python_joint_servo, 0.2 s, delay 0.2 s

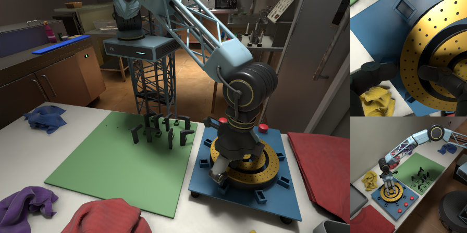R joints -43 67 29 61 -32 58 -88, 546 726 92, 1 1 -100, -95 33 -1, 30, tips 0 -29 157, 30 126 156, 0 24 158, -30 126 156. Torso joints 574. Camera 889 744 533, -70 -39 -60, -47 88 -3
arm.servo_j([-0.746, 1.166, 0.501, 1.067, -0.554, 1.018, -1.544])
arm.gripper.move(0.030)
arm.move_thumb(0.000, -0.029, 0.157)
arm.move_index(0.030, 0.126, 0.156)
arm.move_middle(0.000, 0.024, 0.158)
arm.move_ring(-0.030, 0.126, 0.156)
torso.move(0.574)

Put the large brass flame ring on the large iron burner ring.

arm.servo_j([-0.746, 1.137, 0.504, 1.076, -0.549, 1.037, -1.543])
arm.gripper.move(0.033)
arm.move_thumb(0.000, -0.028, 0.158)
arm.move_index(0.030, 0.125, 0.156)
arm.move_middle(0.000, 0.028, 0.161)
arm.move_ring(-0.030, 0.125, 0.156)
